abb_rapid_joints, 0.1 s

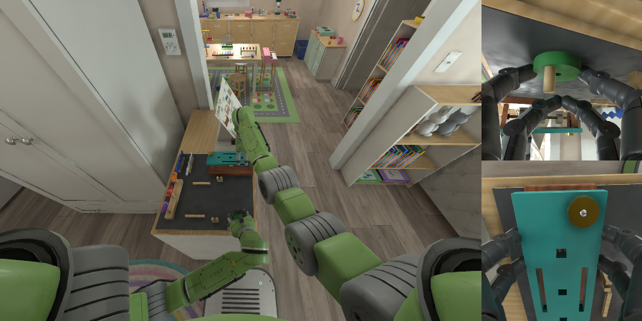R joints -20 44 22 35 136 125 -24, 646 -2 103, 0 2 -100, -100 0 0, 73, tips 18 -45 147, 18 44 146, -18 44 146, -18 -45 146. L joints -64 -30 32 102 -6 -117 26, 370 18 39, 66 24 -71, -35 94 0, 39, tips 18 23 146, 18 -33 146, -18 -5 146, -18 6 146. Torso joints 726. Base. Camera 121 -9 747, 62 2 -78, 2 -100 -1
T_ROB_R: MoveAbsJ [-19.7,44.0,22.4,34.5,136.4,125.1,-24.4], vmax, fine, tool0;
T_ROB_R: g_MoveTo 73.2;
T_ROB_R: Set_thumb [17.7,-45.2,146.5];
T_ROB_R: Set_index [18.4,44.0,146.3];
T_ROB_R: Set_middle [-18.4,44.0,146.4];
T_ROB_R: Set_ring [-18.4,-45.1,146.3];
T_ROB_L: MoveAbsJ [-64.0,-30.4,31.9,102.2,-6.0,-117.1,25.9], vmax, fine, tool0;
T_ROB_L: g_MoveTo 39.3;
T_ROB_L: Set_thumb [18.5,22.8,146.3];
T_ROB_L: Set_index [18.4,-32.5,146.4];
T_ROB_L: Set_middle [-18.4,-5.1,145.8];
T_ROB_L: Set_ring [-18.4,5.9,145.5];
Set_torso [726.4];
Set_base [0.0,0.0,0.0];

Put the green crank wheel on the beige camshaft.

T_ROB_R: MoveAbsJ [-19.7,44.0,22.4,34.5,136.4,125.2,-24.4], vmax, fine, tool0;
T_ROB_R: g_MoveTo 58.5;
T_ROB_R: Set_thumb [18.2,-15.6,140.8];
T_ROB_R: Set_index [20.4,-3.0,132.3];
T_ROB_R: Set_middle [-16.4,-4.1,132.4];
T_ROB_R: Set_ring [-16.4,3.9,131.3];
T_ROB_L: MoveAbsJ [-63.3,-30.6,32.4,102.9,-5.4,-117.4,24.9], vmax, fine, tool0;
T_ROB_L: g_MoveTo 23.1;
T_ROB_L: Set_thumb [18.5,-8.0,131.3];
T_ROB_L: Set_index [18.4,13.0,125.4];
T_ROB_L: Set_middle [-18.4,33.4,116.1];
T_ROB_L: Set_ring [-18.4,-32.5,116.9];
Set_base [-0.2,0.1,0.0];
